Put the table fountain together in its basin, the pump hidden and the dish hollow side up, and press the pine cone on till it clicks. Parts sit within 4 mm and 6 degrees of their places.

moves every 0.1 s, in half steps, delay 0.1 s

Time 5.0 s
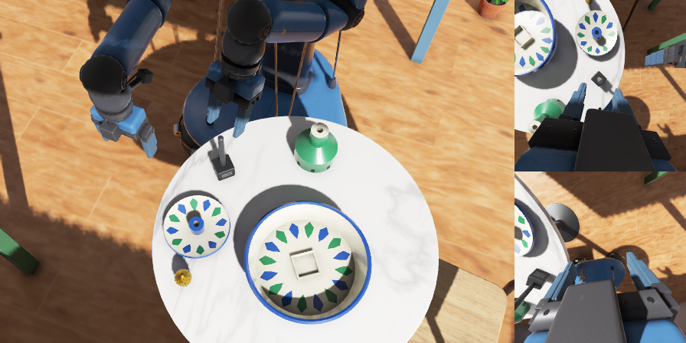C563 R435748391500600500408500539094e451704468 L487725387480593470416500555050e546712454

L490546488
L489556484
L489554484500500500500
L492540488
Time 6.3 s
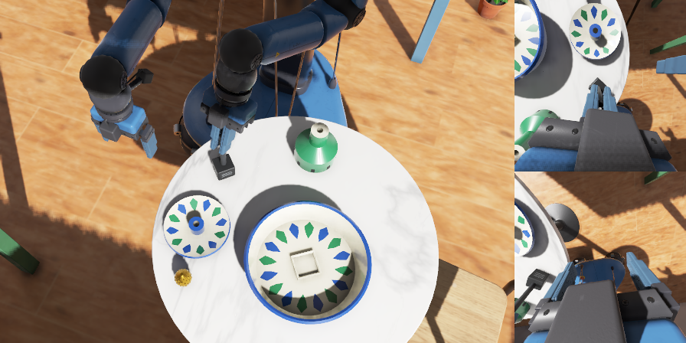C563 R435749391500600500408500539094e451704468 L484738383481593470416500555011e547712454

L529448463500504500500
L548448442500504500500
L559450430500504500500
L561454428500504500500
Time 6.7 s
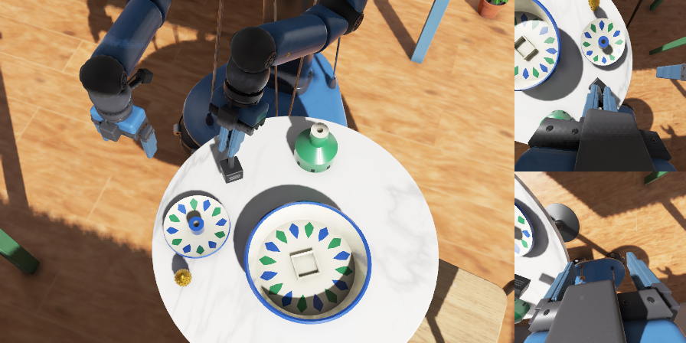C563 R435749391500600500408500539094e451704468 L490728375480593471418500557011e545711448

L561462426500506500500
L563470424498506498500
L565482422498504498500
L565494422500504500500
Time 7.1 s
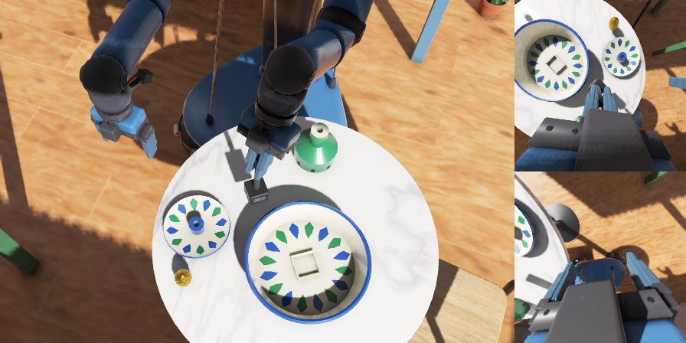C563 R435749391500600500408500539094e451704468 L503720358479594472420500560011e544707436

L567502420500506500500
L567510420498506500500
L561530428498504500500
L552548440500504500500
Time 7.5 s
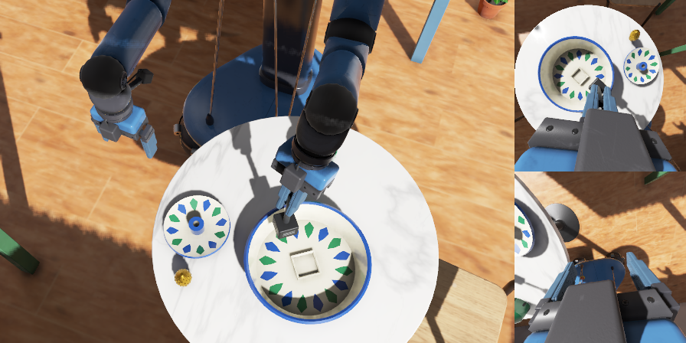C563 R435749391500600500408500539094e451704468 L517720340477594473423500564011e548703424

L540548455
L527538469498502500500
L513522484
L502508498
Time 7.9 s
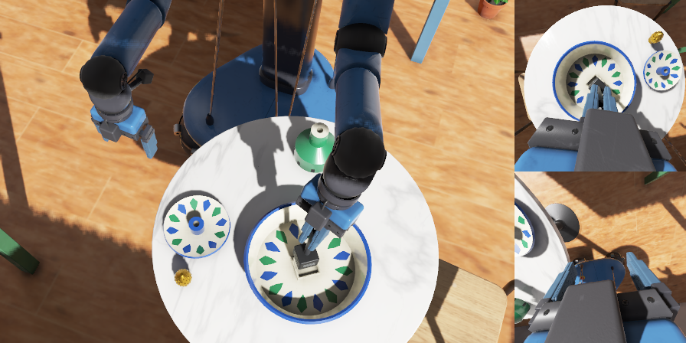C563 R435749390500600500408500539094e451704468 L526729329476593473424499566011e551700419

hold
hold
hold
L500502500
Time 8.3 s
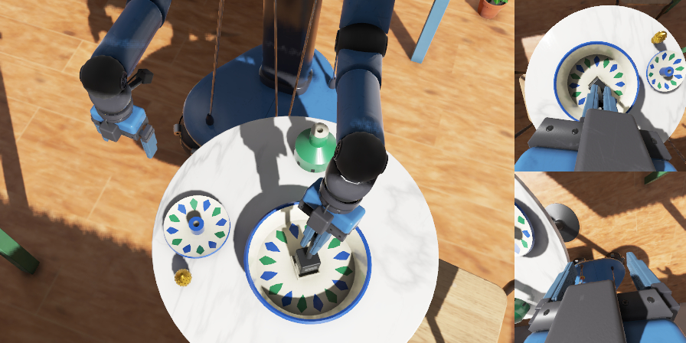C563 R435749391500600500408500539094e451704468 L527730328476593473425500566011e551701419

hold
hold
L498504498502500498500
L498508498504500496500
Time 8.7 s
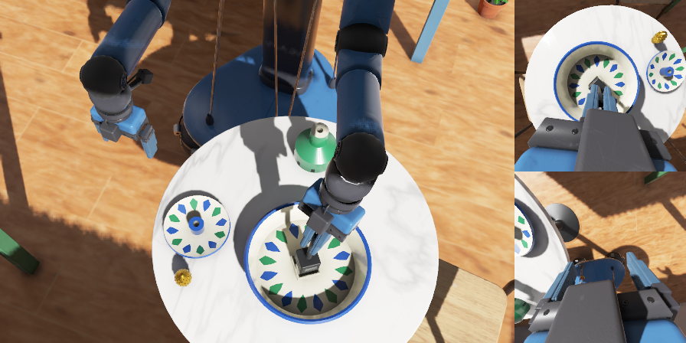C563 R435749391500600500408500539094e451704468 L527730328477593473425500566011e551700419

L498514498
L500518498
L500516500
L500514502
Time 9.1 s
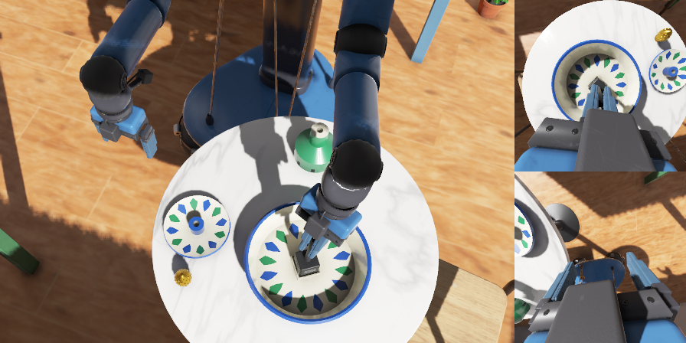C563 R435749390500600500408500539094e451704468 L526733328478594475425500566011e551700418

L500514502
L500510500
L502506500
hold
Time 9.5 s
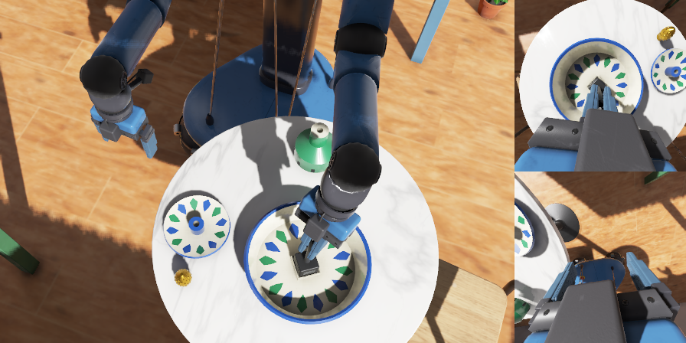C563 R435749391500600500408500539094e451704468 L526736328478594475425500566011e551700419

hold
L500504500500500498500
hold
hold
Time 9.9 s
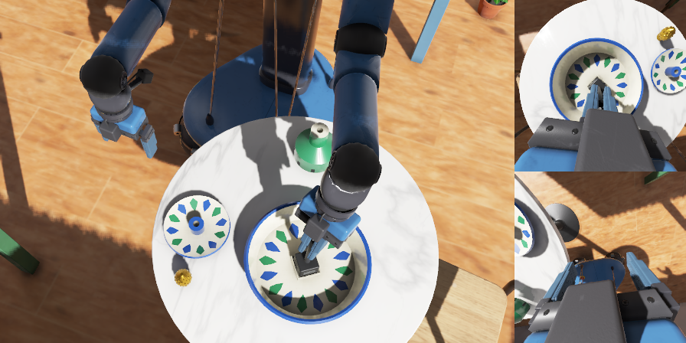C563 R435749391500600500408500539094e451704468 L526736328478594475424500566011e551700419

hold
L502504500500500500519
hold
hold
hold
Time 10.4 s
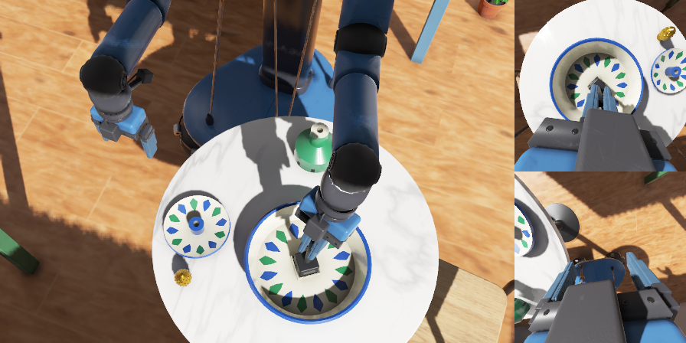C563 R435749391500600500408500539094e451704468 L526736328478594475424500566011e551700419

hold
hold
hold
hold
L500488502
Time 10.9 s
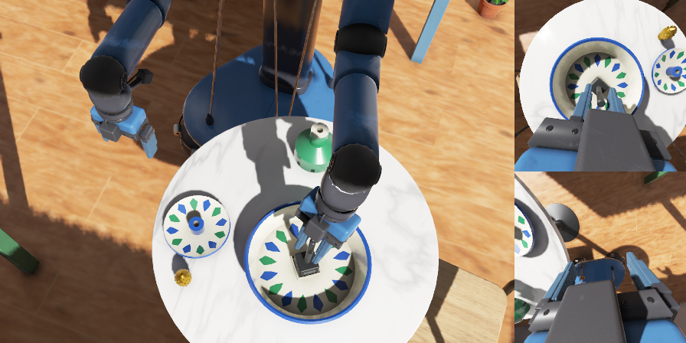C563 R435749391500600500408500539094e451704468 L526736328478594475424500566030e551700419

L500464502
L500442504498498500500
L500432512498494502500
L503446534498488504536
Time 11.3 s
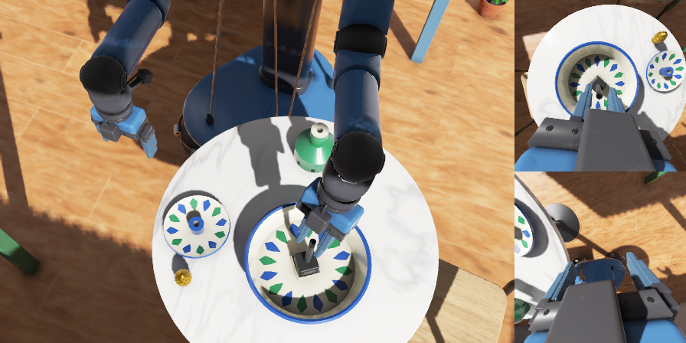C563 R435749390500600500408500539094e451704468 L526727328479594474424501565030e551700418

L506478566494482504500
L509504588492476506500
L510518600492474506500
L510526602492474506500
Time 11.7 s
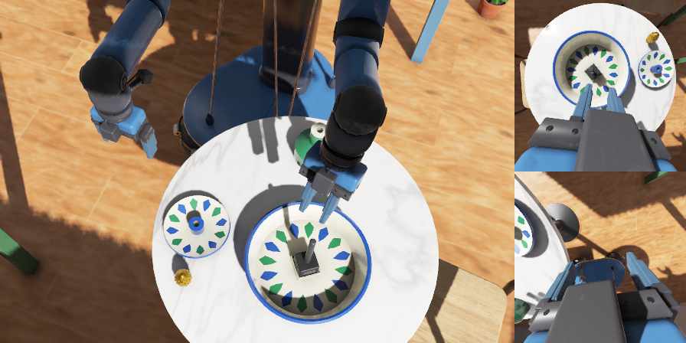C563 R435749390500600500408500539094e451704468 L528722343479592466415500552037e552706429

L508528602492474506500
L510526602490474504500
L510526602490474504500
L510526602490474504500
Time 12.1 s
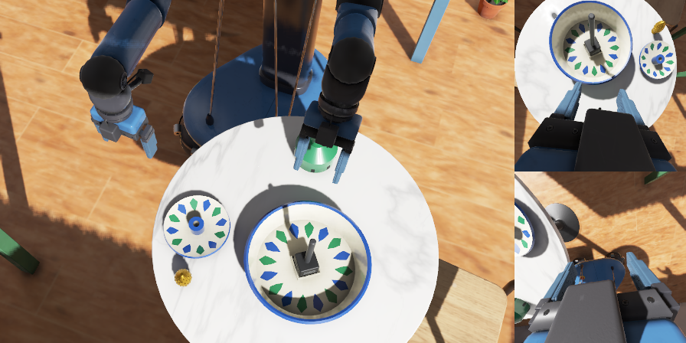C563 R435749391500600500408500539094e451704468 L531727366484588455406500534066e556713457

L510526602490474502500
L512526601490474502500
L512524599490476502500
L511522586492480502500
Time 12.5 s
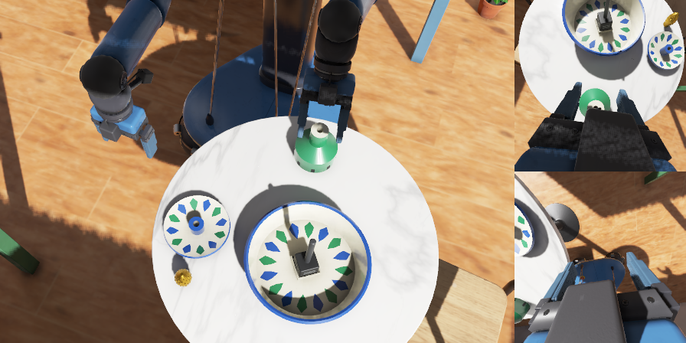C563 R435749391500600500408500539094e451704468 L534732389493584446401500514066e566711486

L508518568494486502500
L504512542498492500500
L501506516
hold
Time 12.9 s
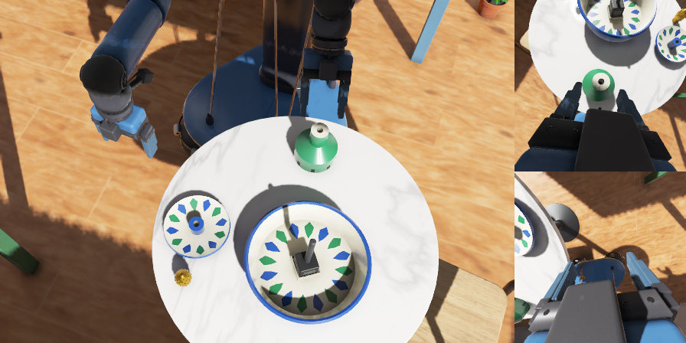C563 R435748391500600500408500539094e451704468 L536735401497582442400500505066e581704500

hold
hold
hold
L500518490500500500491
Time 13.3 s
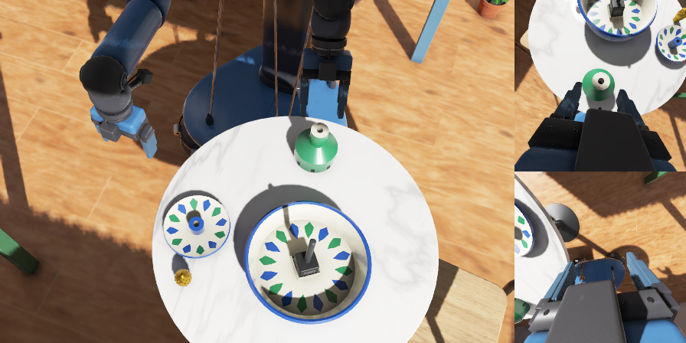C563 R435749391500600500408500539094e451704468 L536735401497582443400500505066e581704500

L499536476
L497544468500502502500
L497544468
L499534478500500500500
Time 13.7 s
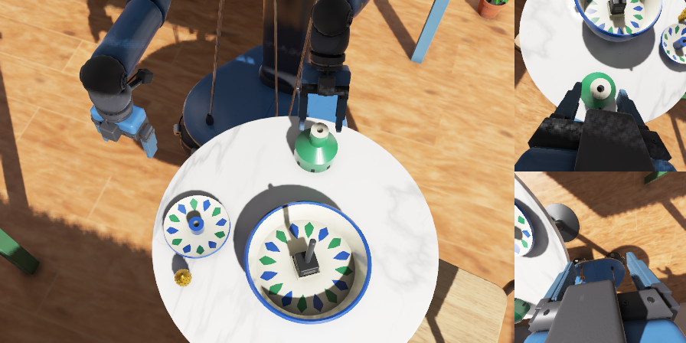C563 R435749391500600500408500539094e451704468 L535743396496582443400500506059e577706499

L500520488500500500460
L500510494500500500460
L500506498500500500460
L500504500500500500490
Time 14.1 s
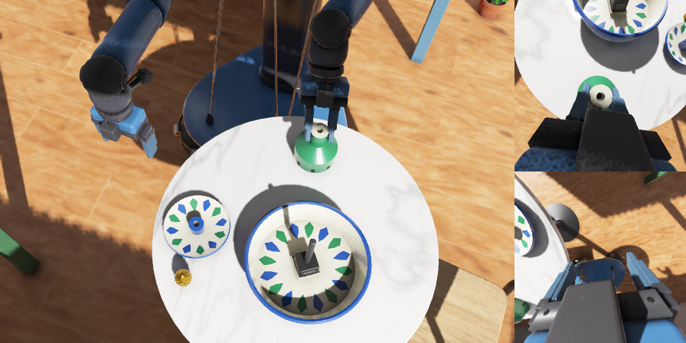C563 R435748391500600500408500539094e451704468 L535746393496582443400500506038e575707497

L500504500500500500490
L500504500500500500490
L500500498
L500480492
L499454482
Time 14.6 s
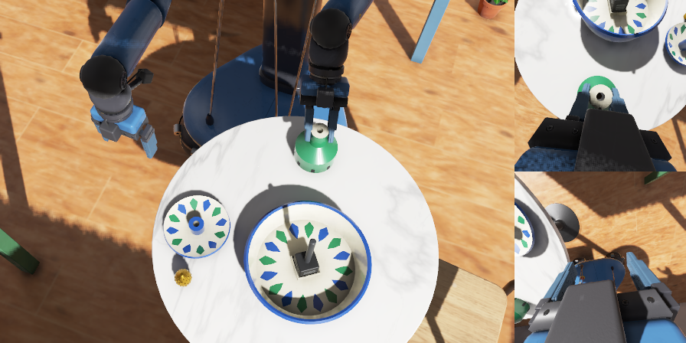C563 R435749391500600500408500539094e451704468 L535746393497582443400500506037e575707497

L494436456
L492430432
L491430418
L491432416
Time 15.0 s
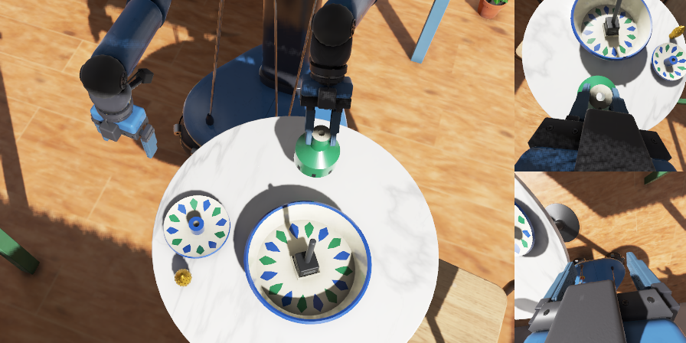C563 R435748391500600500408500539094e451704468 L534732382496582443400500506037e567711486

L493432416
L493432416
L491430416
L491432416
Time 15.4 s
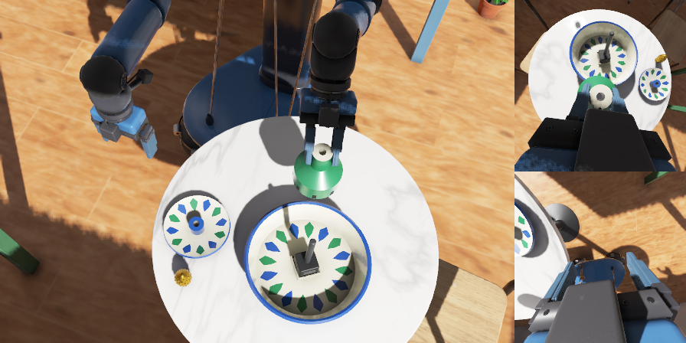C563 R435749390500600500408500539094e451704468 L531717363496582443400500506037e557714462

L491434416498500500500
L491440414
L491458408
L492478404
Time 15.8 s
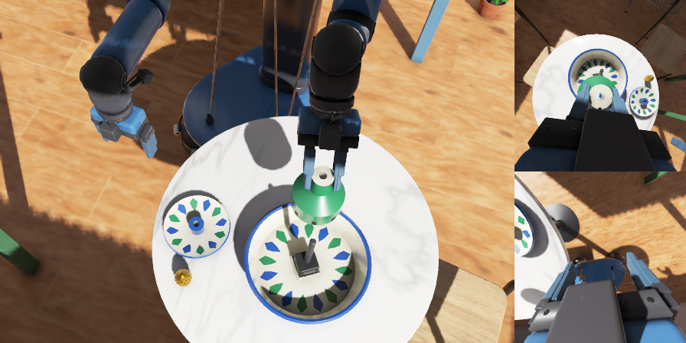C563 R435749390500600500408500539094e451704468 L529703343497582443400500506037e549709437

L493492420
L494498442
L497500472
L498500494
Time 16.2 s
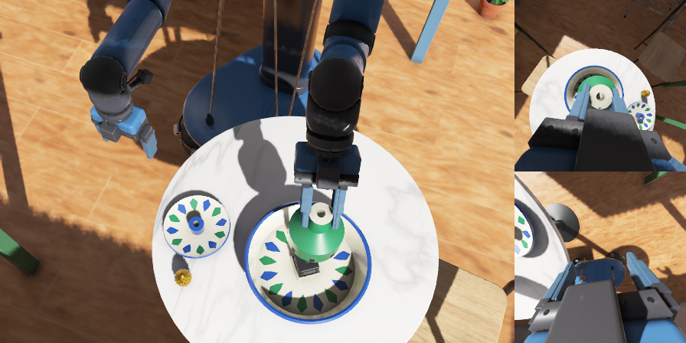C563 R435749390500600500408500539094e451704468 L527702327497582443400500506037e546702423

hold
hold
hold
hold
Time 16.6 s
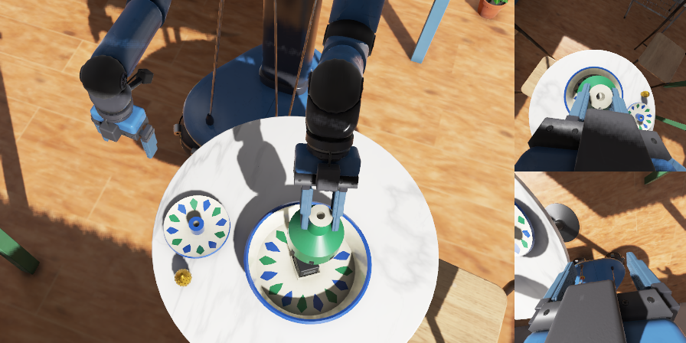C563 R435749391500600500408500539094e451704468 L527702327497582443400500506037e546702422

L500522502
L502546502502500500500
L502560504
L500562502
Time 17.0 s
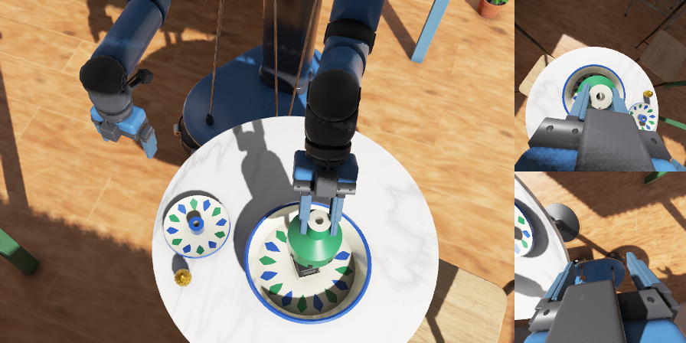C563 R435749391500600500408500539094e451704468 L527708327497582443400500506037e547703425

L500556502
L500544502
L500540502
L500544502
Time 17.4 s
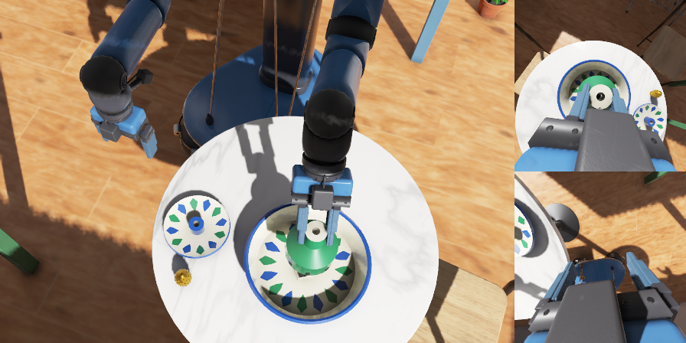C563 R435749390500600500408500539094e451704468 L527720327497582444400500506037e548706430

L500556502
L500568502
L500570502
L500564502
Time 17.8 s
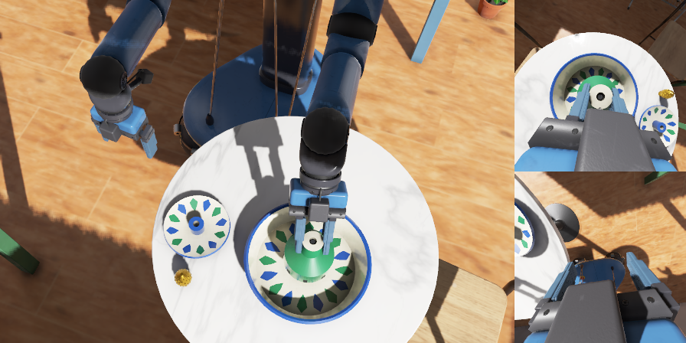C563 R435749391500600500408500539094e451704468 L527733327497582444400500506037e549707434

L500546502
L500530504
L500518502
L500510502
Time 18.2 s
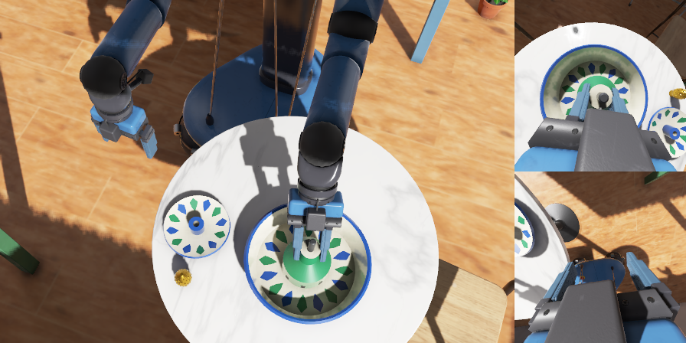C563 R435749390500600500408500539094e451704468 L527743327497582444400500506037e550708436

hold
L500504502
L500504500
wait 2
L500506500502500500519
hold
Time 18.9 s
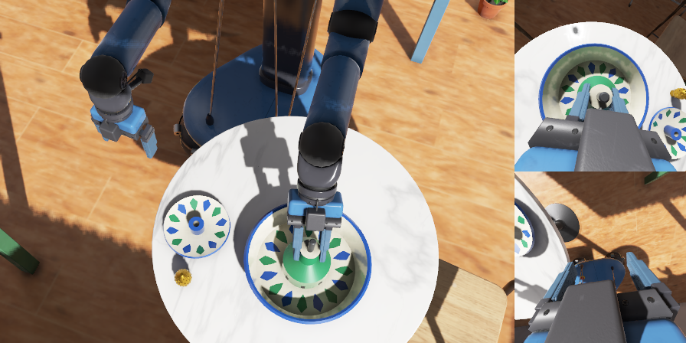C563 R435749391500600500408500539094e451704468 L527743327496582443400500506037e550709437

hold
hold
hold
hold
